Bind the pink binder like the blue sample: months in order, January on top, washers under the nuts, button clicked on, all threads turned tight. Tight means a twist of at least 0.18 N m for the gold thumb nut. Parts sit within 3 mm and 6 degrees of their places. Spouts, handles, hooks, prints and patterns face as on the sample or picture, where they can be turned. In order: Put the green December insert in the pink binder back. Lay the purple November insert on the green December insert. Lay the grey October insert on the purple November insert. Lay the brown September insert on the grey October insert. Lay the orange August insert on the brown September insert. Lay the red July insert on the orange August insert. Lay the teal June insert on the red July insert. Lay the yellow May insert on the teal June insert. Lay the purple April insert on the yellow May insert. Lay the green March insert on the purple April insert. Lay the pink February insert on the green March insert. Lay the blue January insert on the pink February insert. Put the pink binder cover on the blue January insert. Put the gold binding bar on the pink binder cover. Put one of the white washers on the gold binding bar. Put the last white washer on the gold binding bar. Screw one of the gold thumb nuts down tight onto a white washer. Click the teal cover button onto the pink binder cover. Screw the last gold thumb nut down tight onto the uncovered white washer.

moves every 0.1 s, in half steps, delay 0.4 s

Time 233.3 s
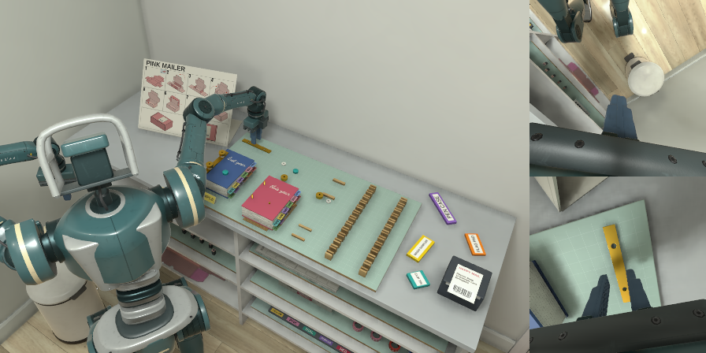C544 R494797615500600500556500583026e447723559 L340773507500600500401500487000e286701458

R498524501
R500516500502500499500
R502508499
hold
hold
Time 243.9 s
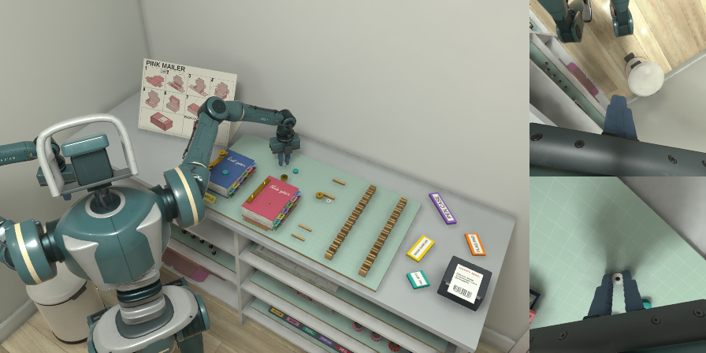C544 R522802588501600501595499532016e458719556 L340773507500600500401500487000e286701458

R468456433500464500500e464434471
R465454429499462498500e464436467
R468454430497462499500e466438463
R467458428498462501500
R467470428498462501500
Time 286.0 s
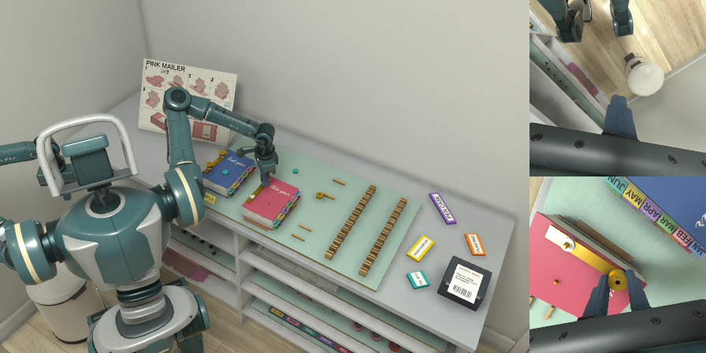C544 R503788545501600501490499600025e431711553 L340773507500600500401500487000e286701458

R500502500500610500500e500522507
R502502499500608500500
R502502499502608499500
R502502499502608499500
R500500500501610502500
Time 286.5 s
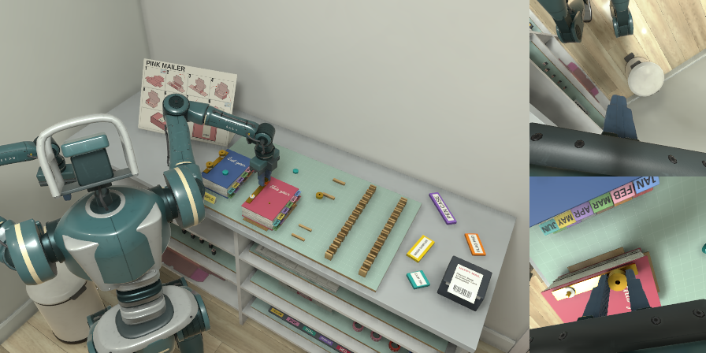C544 R503788545501600500578499563025e429719556 L340773507500600500401500487000e286701458

R500500500501610502500
R500502500500608500500e499514503
R500500500500608500500
R500500500501608502500
R500500500501608502500
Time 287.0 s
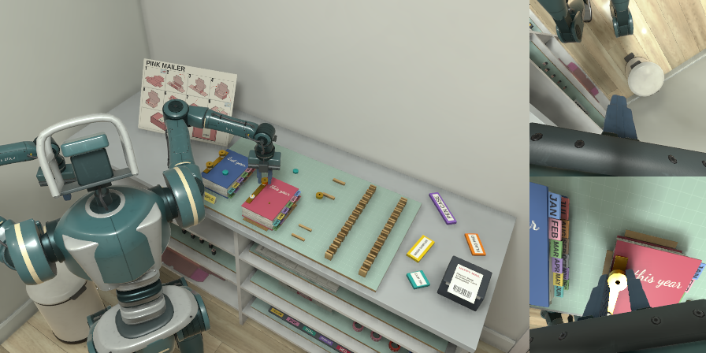C544 R503788545501600501596499471025e428726557 L340773507500600500401500487000e286701458

R500500500500602500500
R500500500500566500500
hold
hold
hold
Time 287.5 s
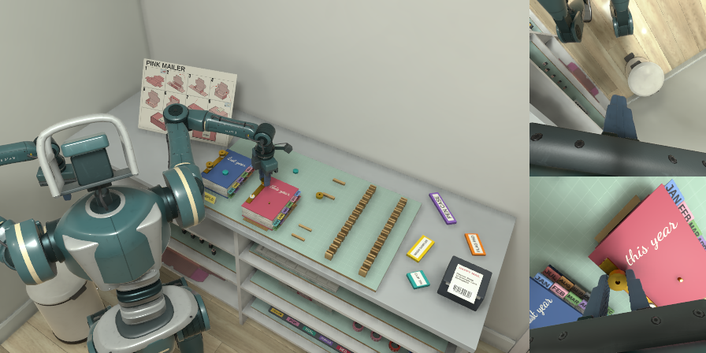C544 R503788545501600500530500404025e428731558 L340773507500600500401500487000e286701458

R500500500500502500511
hold
hold
hold
R500500500500476500500
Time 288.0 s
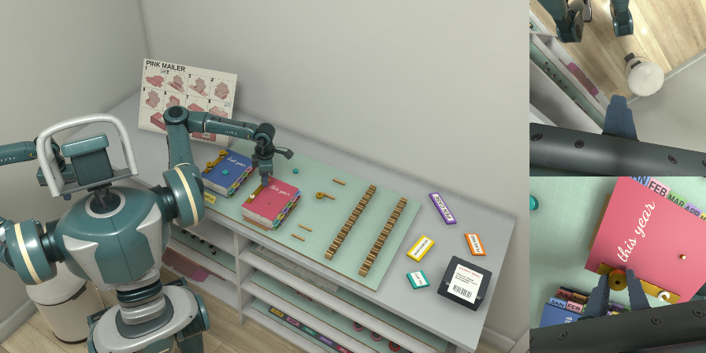C544 R503788545501600500510500401026e428731558 L340773507500600500401500487000e286701458

R500500500500434500500e501484497
R500500500500404500500
R500500500500394500500
R500502500500392500500
R500500500500390500500e499476496
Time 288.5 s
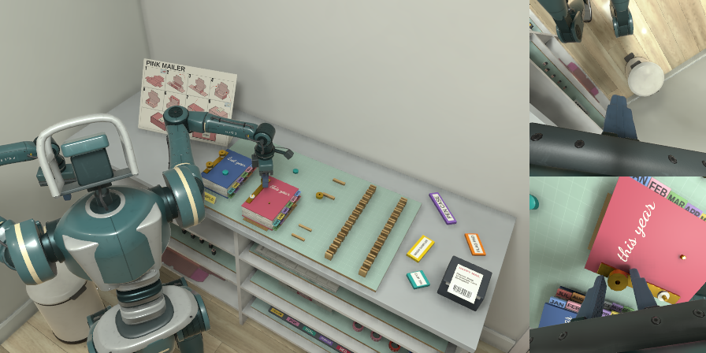C544 R503788545501600500522500402036e428730558 L340773507500600500401500487000e286701458

R500500500500392500500
R500500500500392500500
R500500500500392500500
R500500500500392500500e503474493
R500500500500392500500
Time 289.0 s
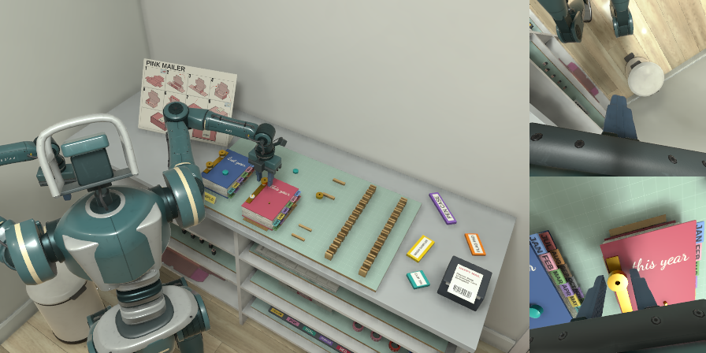C544 R503788545501600501593500463036e429724557 L340773507500600500401500487000e286701458

R500500500502392499500
R500500500502392499500e503470491
R500500500499392498500
R500500500499392498500
R500500500500392500500e507468488
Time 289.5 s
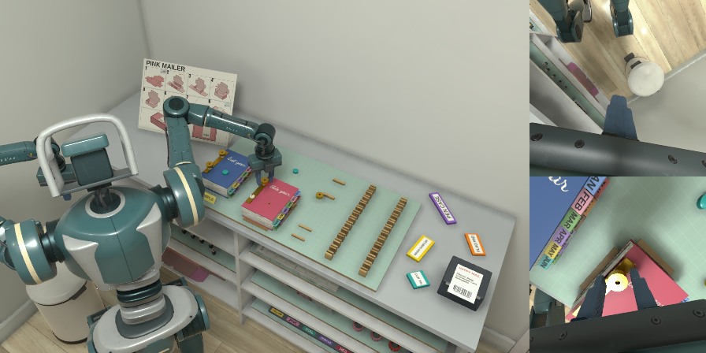C544 R503788545500600501583499556036e430719556 L340773507500600500401500487000e286701458

R500500500500392500500
R500500500499392498500
R500500500499392498500e509466485
R500500500500392500500
R500500500500392500500
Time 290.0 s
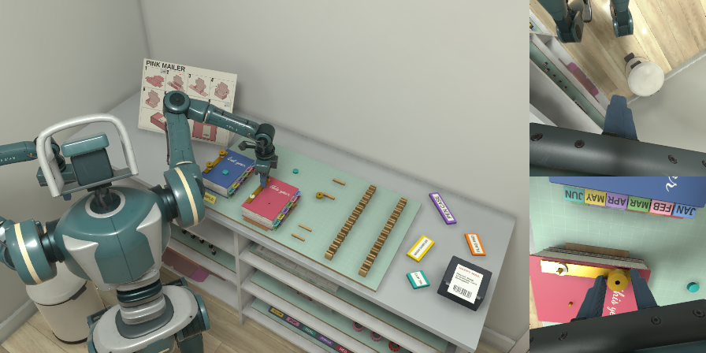C544 R503788545500600501499499600036e431711553 L340773507500600500401500487000e286701458

R500500500500392500500e514464481
R500498500499392498500
R500500500499392498500
R500500500500416500500e516470480
R500500500500458500500
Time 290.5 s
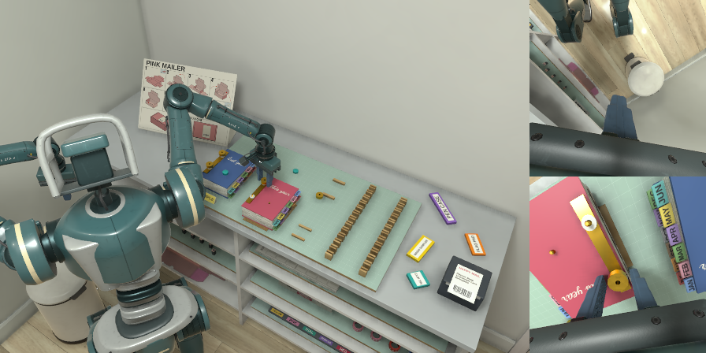C544 R503788545501600501416500555036e435702548 L340773507500600500401500487000e286701458

R500500500500488500500
hold
R500500500500500500464
hold
hold
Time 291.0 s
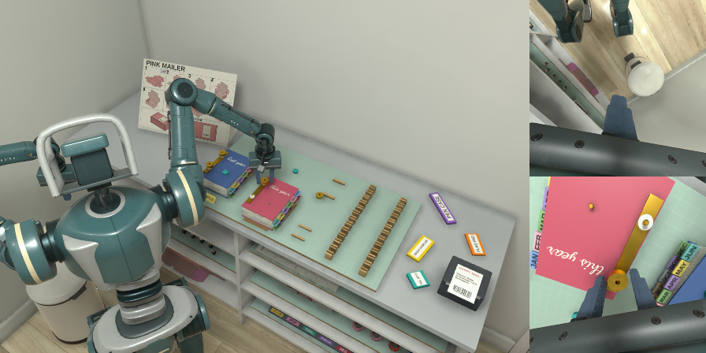C544 R503788545501600501401501490036e437696545 L340773507500600500401500487000e286701458

hold
hold
hold
hold
hold
R500500500500524500500
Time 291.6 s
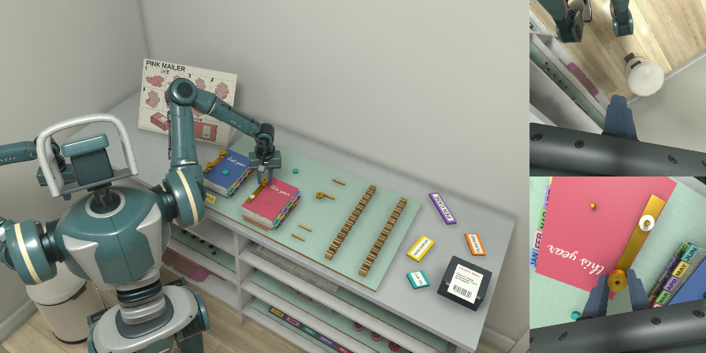C544 R503788545501600501401501490025e437696545 L340773507500600500401500487000e286701458

R500500500500566500500
R500500500500596500500e484532520
R500500500500606500500
R500500500500608500500
R500500500501608502500
R500500500501608502500e491530515
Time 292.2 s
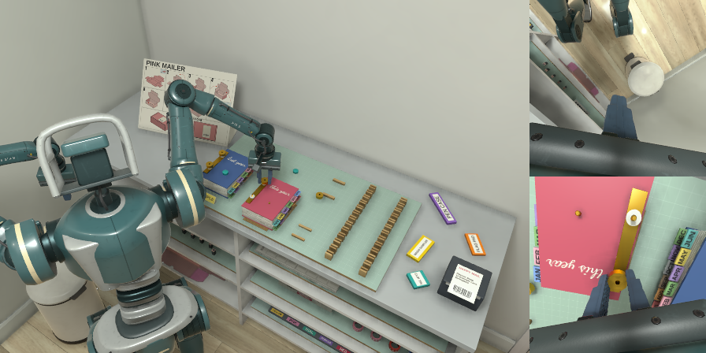C544 R503788545501600501404500529025e435700547 L340773507500600500401500487000e286701458

R500500500501608502500
R500500500501608502500
R500500500501608502500
R500500500501608502500e495524511
R500500500501608502500
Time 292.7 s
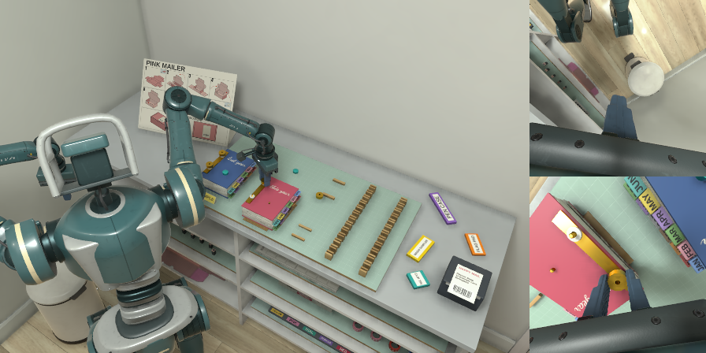C544 R503788545501600501470500595025e431709552 L340773507500600500401500487000e286701458

R500500500501610502500
R500500500502610499500
R500500500502608499500e496520505
R500500500502608499500
R500500500502608499500
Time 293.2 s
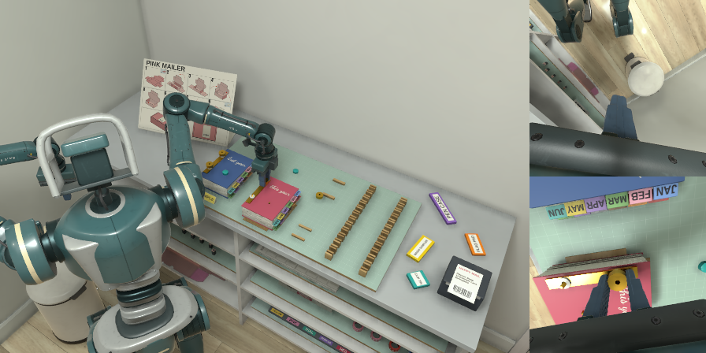C544 R503788545501600501562499578025e430718555 L340773507500600500401500487000e286701458

R500500500502608499500
R500500500502610499500
R500500500500610500500e502516503
R500500500501592502500
R500500500502560499500
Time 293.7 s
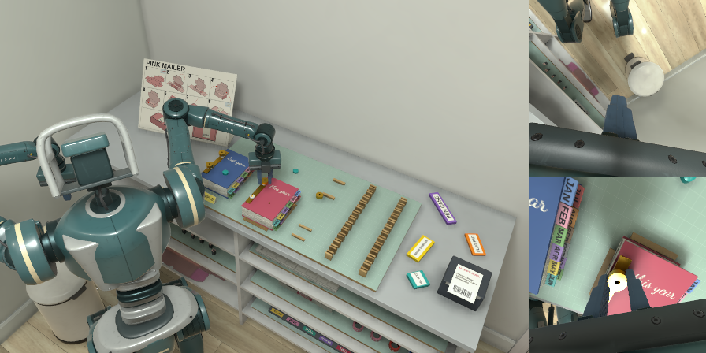C544 R503788545501600500600499492025e429724557 L340773507500600500401500487000e286701458

R500500500500538500500
R500500500501532502500
R500500500500532500500
R500500500500530500500
R500500500501530502500
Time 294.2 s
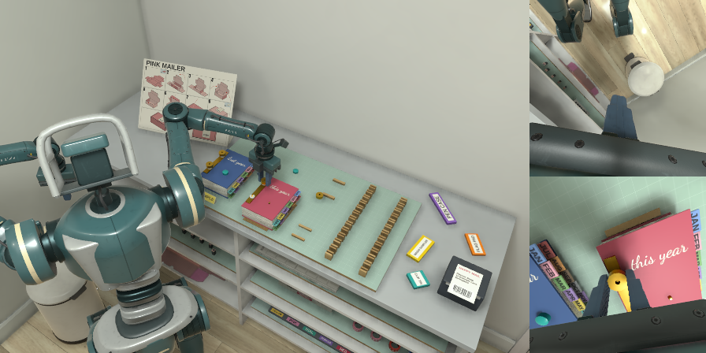C544 R503788545501600500572500431025e428728558 L340773507500600500401500487000e286701458

R500500500501532502500
R500500500500528500500
hold
hold
hold
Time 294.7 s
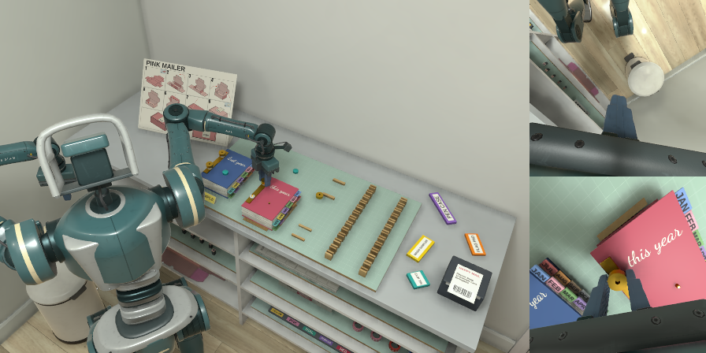C544 R503789545501600501552500415026e429729558 L340773507500600500401500487000e286701458

R500500500500504500510
hold
hold
hold
hold
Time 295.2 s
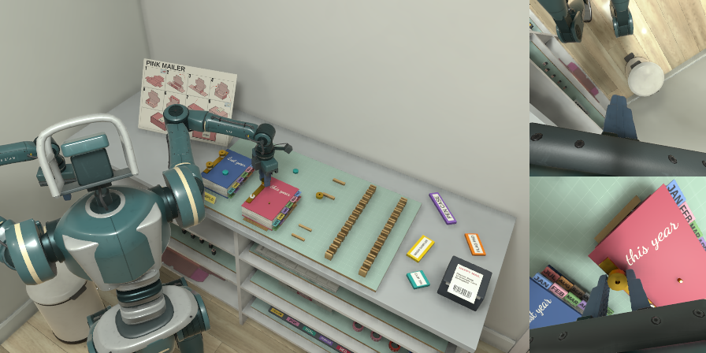C544 R503789545501600500547500412031e428729558 L340773507500600500401500487000e286701458

hold
R500480500
R500462500500500500496
R504466507500496500500
R515482516500492500500
R533496531500482500500
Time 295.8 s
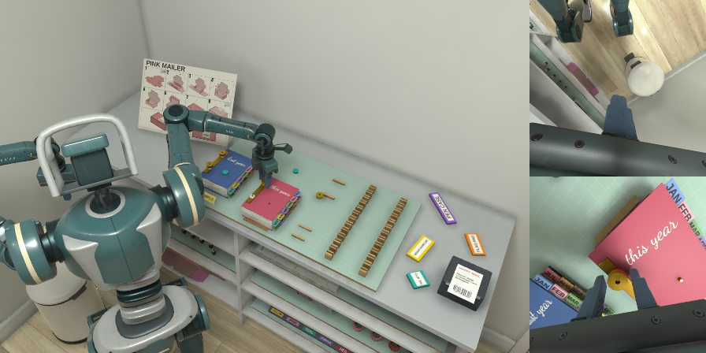C544 R503787545501600500546500411036e428729558 L340773507500600500401500487000e286701458

R546500544500474500500
R552506554500468500500e547494505
R556512556501466502500
R556520556500464500500
R556528556500464500500
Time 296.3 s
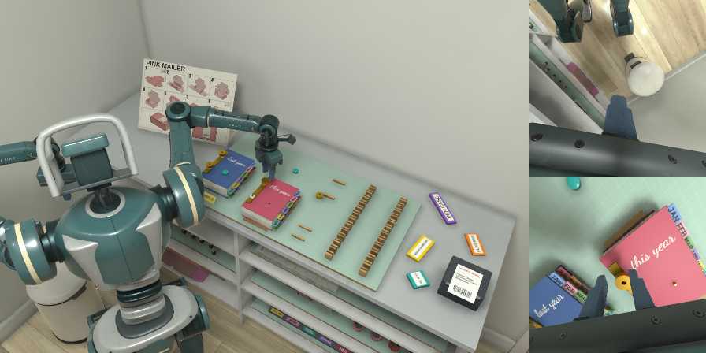C544 R509782551501600500557500418032e433727559 L340773507500600500401500487000e286701458

R555534555502464499500
R554538553502464499500
R550540551502466499500
R546540544500470500500e554516495
R533530531500478500500e540512495
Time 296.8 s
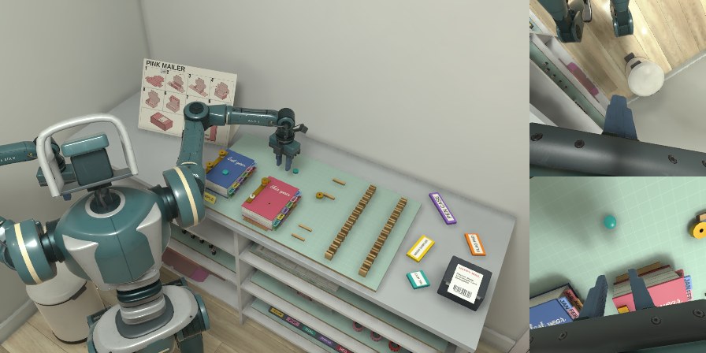C544 R523788566500600500580500440032e448729560 L340773507500600500401500487000e286701458

R520518520502486499500
R509508511
R504502502502498499500
hold
hold
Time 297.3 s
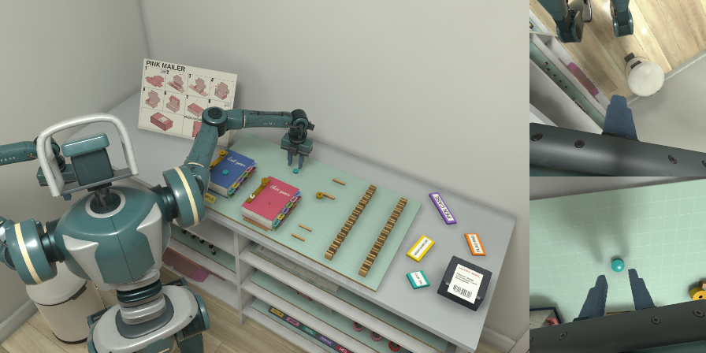C544 R533797576500600500592500460032e460734560 L340773507500600500401500487000e286701458

hold
R498510501
R498522501500498500500
R500530500
R500530500
R500524500
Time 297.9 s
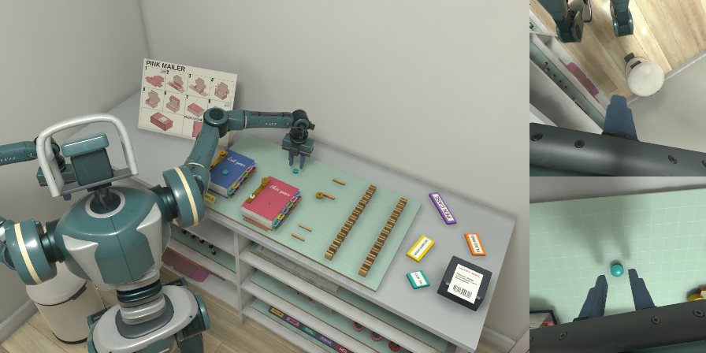C544 R533797576500600501592500461032e460734560 L340773507500600500401500487000e286701458

R500516500
R499508498
hold
R500500500
R500500500500500500468
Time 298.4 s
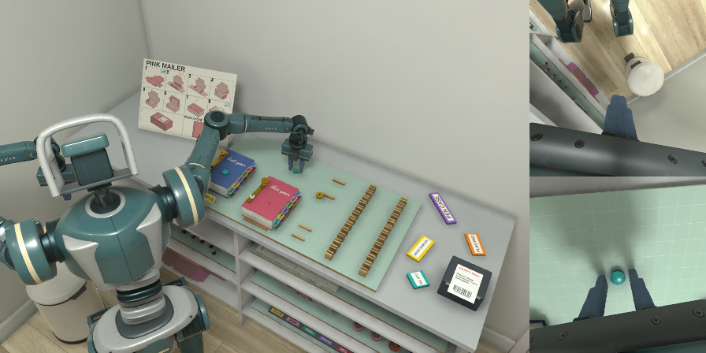C544 R533804576500600501593500462032e460737560 L340773507500600500401500487000e286701458

hold
hold
hold
hold
hold
